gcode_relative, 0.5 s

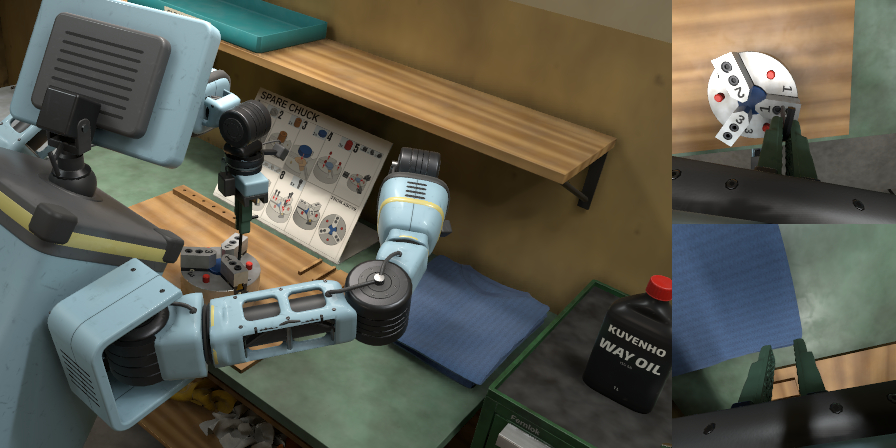R 601 -321 162, 0 -1 -100, -100 0 0, 22. L 437 -63 196, 3 -1 -100, -32 -95 0, 6. Base. Camera -377 -901 893, 69 52 -50, 65 -75 11

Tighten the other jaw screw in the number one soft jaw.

T2 G91 G1 X0.9 Y1.6 Z-0.5 A0.1 B0.1 C55.8 S0.0
